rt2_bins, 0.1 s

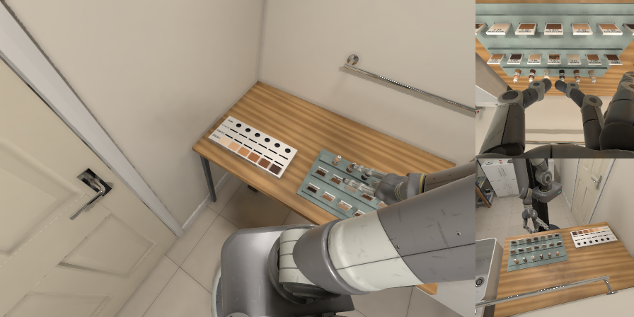R 276 -389 196, 36 -32 -88, 67 74 1, 5, tips 0 -18 175, 30 122 159, 0 10 176, -30 122 159. Base. Camera 10 151 893, 55 -5 -84, -9 -100 0

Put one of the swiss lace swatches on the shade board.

0 133 124 128 130 126 116 247 128 128 128 128 128 128 128 128 128 128 128 128 128 128 128
